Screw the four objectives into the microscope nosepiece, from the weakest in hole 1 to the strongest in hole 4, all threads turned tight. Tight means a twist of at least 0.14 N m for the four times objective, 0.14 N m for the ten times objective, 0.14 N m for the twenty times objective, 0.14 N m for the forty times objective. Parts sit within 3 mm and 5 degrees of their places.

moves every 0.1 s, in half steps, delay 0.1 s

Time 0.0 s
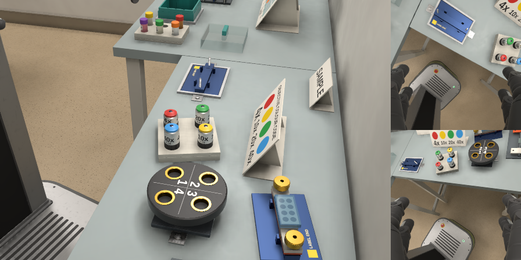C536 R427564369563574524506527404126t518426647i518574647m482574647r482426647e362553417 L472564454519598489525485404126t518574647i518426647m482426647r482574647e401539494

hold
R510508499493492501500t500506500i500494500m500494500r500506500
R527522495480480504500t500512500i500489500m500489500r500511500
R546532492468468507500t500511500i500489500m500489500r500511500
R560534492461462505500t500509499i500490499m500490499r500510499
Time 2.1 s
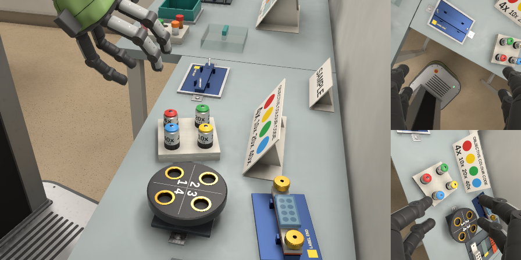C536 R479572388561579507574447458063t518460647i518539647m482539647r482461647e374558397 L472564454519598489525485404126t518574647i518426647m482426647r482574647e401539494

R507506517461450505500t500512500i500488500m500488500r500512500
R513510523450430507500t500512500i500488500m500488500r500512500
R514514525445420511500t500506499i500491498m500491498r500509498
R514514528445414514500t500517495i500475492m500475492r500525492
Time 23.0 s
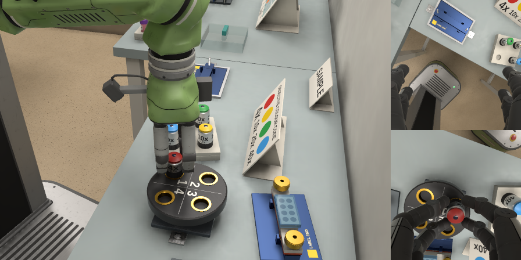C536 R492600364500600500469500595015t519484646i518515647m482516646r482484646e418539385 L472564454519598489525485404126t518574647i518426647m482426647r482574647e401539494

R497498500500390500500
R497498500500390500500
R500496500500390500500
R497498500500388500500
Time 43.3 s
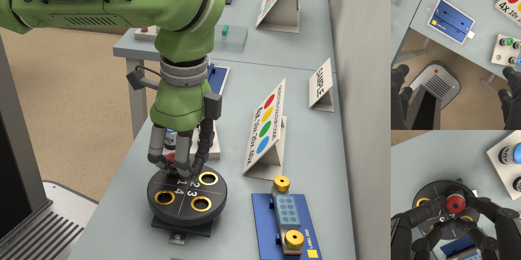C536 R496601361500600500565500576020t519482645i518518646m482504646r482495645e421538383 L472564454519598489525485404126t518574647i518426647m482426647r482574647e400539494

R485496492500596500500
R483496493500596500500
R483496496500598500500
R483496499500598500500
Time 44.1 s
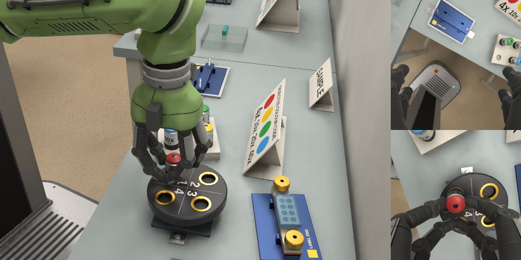C536 R490601360500600500590500457019t517482645i518518646m482504646r482495645e416543383 L472564454519598489525485404126t518574647i518426647m482426647r482574647e400539494

R494496505500536500500
hold
R501496507
hold
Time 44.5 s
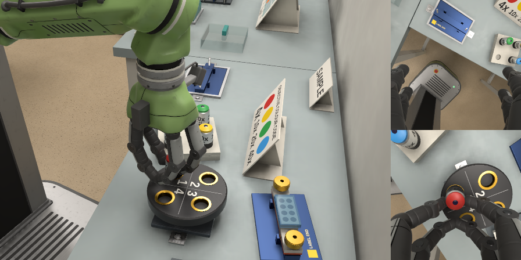C536 R489601360500600499582499443019t517483645i518517646m482504646r482495645e416543384 L472564453519598490525485404126t518574647i518426647m482426647r482574647e401539494

R501496507
Rt501516493i500475488m500475485r500524486
Rt500499500i500499500m500499500r500501500
R501494507i500501500m500501500r500499500
Rt500499500i500501500m500501500r500499500
Rt500499499i500501499m500501499r500499499
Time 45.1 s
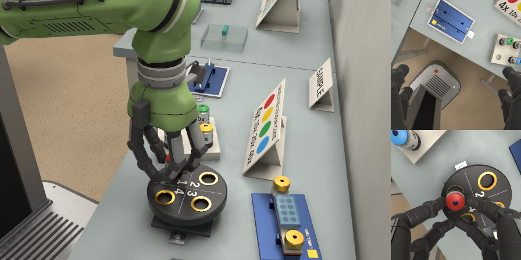C536 R489601360500600499582499443024t517480646i518520647m482506647r482492646e416543384 L472564454519598490525485404126t518574647i518426647m482426647r482574647e401539494

Rt500498499i500501499m500502499r500499499
Rt501492501i500507500m500511500r500489500
Rt501492501i500507500m500516500r500485500
Rt501495501i500504500m500515500r500487501
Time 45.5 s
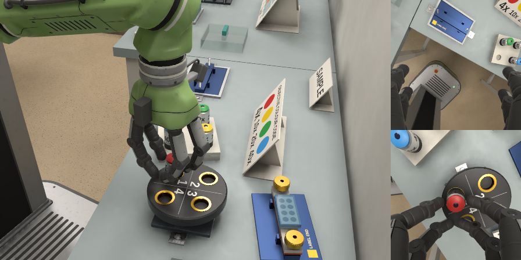C536 R490601361500600500582500443036t518473646i518526646m482515647r482484646e416543384 L472564454519598489525485404126t518574647i518426647m482426647r482574647e401539494

Rt501500500i500500501
Rt500503500i500498500r500496500
R499496501t500503500i500498500r500498500
R500484503500494500500
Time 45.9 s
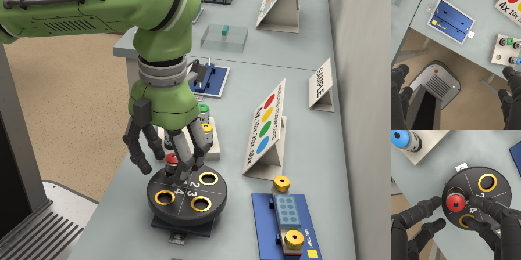C536 R489600361500600500582500443035t518474646i518525646m482524646r482476646e416543384 L472564454519598489525485404126t518574647i518426647m482426647r482574647e401539494

R502470509500484500500
R506466516500458500500
R510472523500420500500
R511484530500394500500
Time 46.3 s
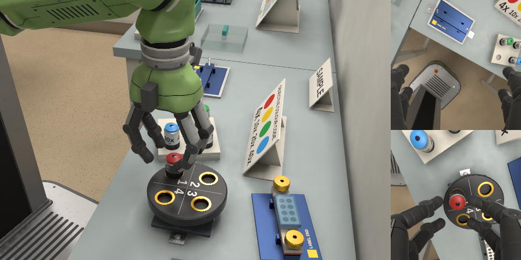C536 R491594364501600500596499474034t518475646i518525646m482524646r482476646e417541385 L472564454519598489525485404126t518574647i518426647m482426647r482574647e401539494

R513490533500386500500
R515494535500386500500
R515494535500386500500
R513498533499386501500
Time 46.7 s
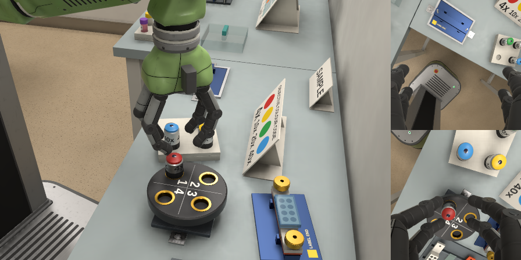C536 R495593371500600500583500556034t518475646i518525646m482524646r482476646e419539387 L472564454519598489525485404126t518574647i518426647m482426647r482574647e401539494

R516498534500386500500
R515500535500386500500
R515500535500386500500
R513500533500386500500
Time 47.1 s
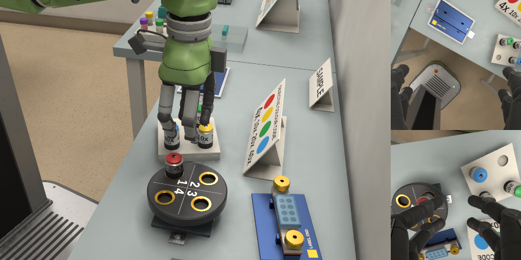C536 R498593379500600500512500599034t518475646i518525646m482524646r482476646e422536390 L472564454519598489525485404126t518574647i518426647m482426647r482574647e401539494

R515500532500386500500
R513502533500386500500
R513504533499386499500
R513506533500386497500
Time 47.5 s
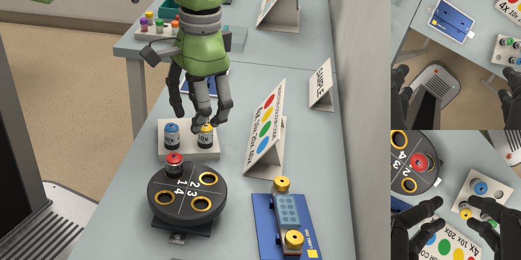C536 R502594386500600500432500574034t518475646i518525646m482524646r482476646e425533393 L472564454519598489525485404126t518574647i518426647m482426647r482574647e401539494

R515508532500386500500
R511512528500394500500
R507518517500408500500
R502514509501436499500
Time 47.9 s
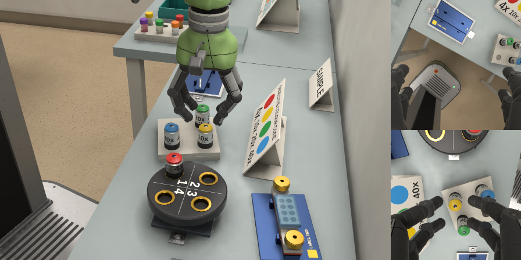C536 R505597392500600500400500504034t518475646i518525646m482524646r482476646e428531396 L472564454519598489525485404126t518574647i518426647m482426647r482574647e401539494

R499506501501470499500
R497500500
hold
hold
R497514500t500504500i500495500m500496500r500504500
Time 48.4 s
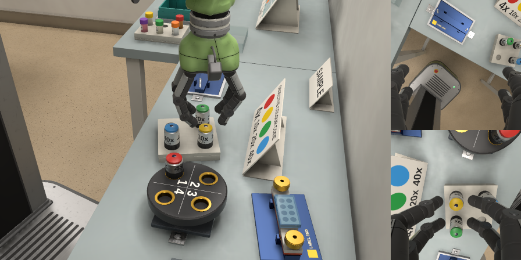C536 R505598392500600500400500491034t518475646i518525646m482524646r482476646e428531396 L472564454519598489525485404126t518574647i518426647m482426647r482574647e401539494

R497532500
R496540498t500504500m500496500r500504500
R497536500t500503500i500495499m500495499r500506499
R497528500t500512496i500481493m500481493r500519493
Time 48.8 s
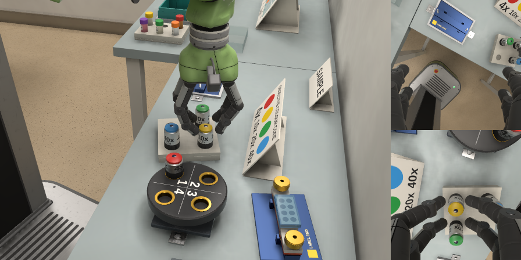C536 R505605392500600500400500491025t518479646i518520646m482520646r482480646e429532396 L472564454519598489525485404126t518574647i518426647m482426647r482574647e401539494

R497516500499500499500t500502499i500497499m500497499r500503499
R497508500t500497501i500505502m500505502r500495502
R497502500i500511504
Ri500506502
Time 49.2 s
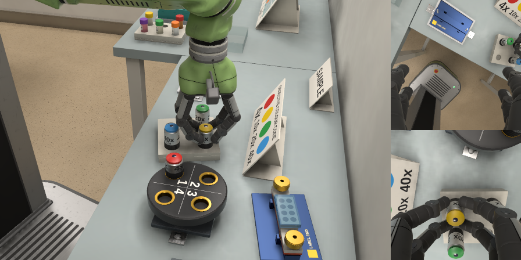C536 R505609392500600500400500491018t518482646i518516646m482516645r482484645e429532396 L472564454519598489525485404126t518574647i518426647m482426647r482574647e401539494

hold
Rt500502500i500497500m500498500r500502500
Rt500504500i500495500m500495500r500505500
Ri500495500
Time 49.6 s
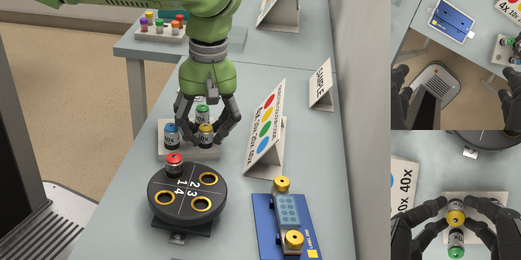C536 R505609392500600500400500491019t518482646i518517647m482517646r482483646e429532396 L472564454519598489525485404126t518574647i518426647m482426647r482574647e401539494

Rt500504500i500495500m500495500r500505500
Rt500504500i500495500m500495500r500505500
Rt500504500i500495500m500495500r500505500
Rt500504500i500495500m500495500r500505500
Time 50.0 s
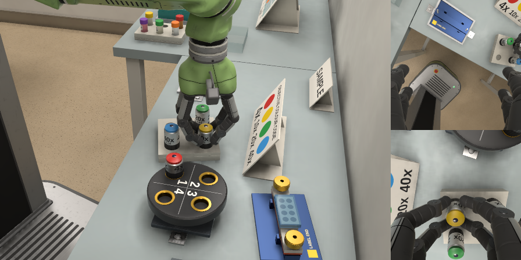C536 R505609392500600500400500491008t518488646i518512647m482511647r482489647e429532396 L472564454519598489525485404126t518574647i518426647m482426647r482574647e401539494

Rt500504501i500495500m500495500r500505500
Rt500504501i500494500m500495500r500505500
Rt500505500m500495500r500505500
Rt500503499i500496499m500497499r500504499
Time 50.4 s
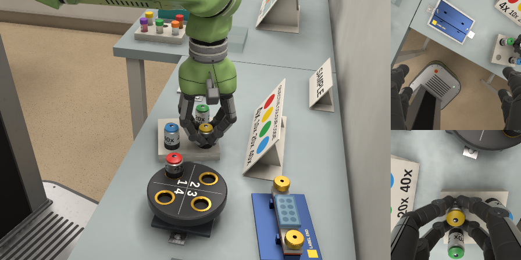C536 R505608392500600500400500491001t518491647i518508648m482507647r482492648e429532396 L472564454519598489525485404126t518574647i518426647m482426647r482574647e401539494

Rt500507497i500490496m500491496r500510496
Rt500510495i500485493m500486493r500515493
Rt500511495i500484492m500484493r500516492
Rm500485493
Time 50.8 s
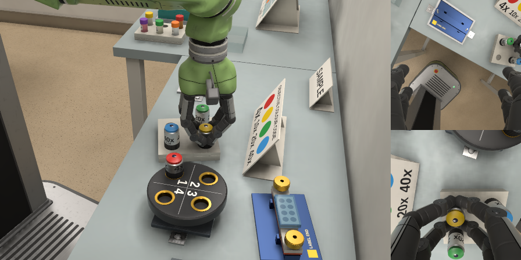C536 R505609392500600500400500491000t519494646i518506647m482506647r482494647e429532396 L472564454519598489525485404126t518574647i518426647m482426647r482574647e401539494

hold
R497494500
R497480497500498500500
R499466490500490500500
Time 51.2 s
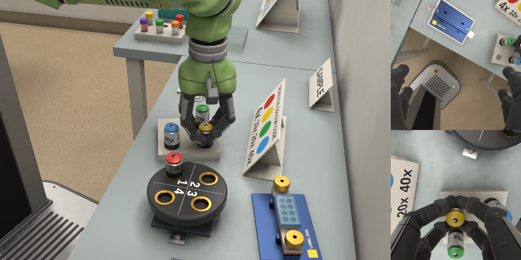C536 R505607392500600500400500490000t519494646i518506647m482505647r482494647e428532396 L472564454519598489525485404126t518574647i518426647m482426647r482574647e401539494

R500458476500456500500
R498456462500422500500
R496460453500406500500
R498466446500402500500
